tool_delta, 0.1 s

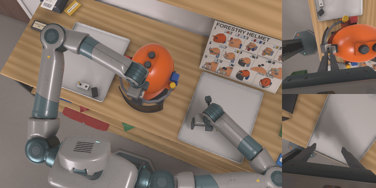R 225 1559 344, 0 100 0, 100 0 -7, 111. L -82 1375 470, 1 100 7, 37 -6 93, 9. Base. Camera 1657, -5 95 32, 100 6 0

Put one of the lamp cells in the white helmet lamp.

L500500502500500500497 B500500500
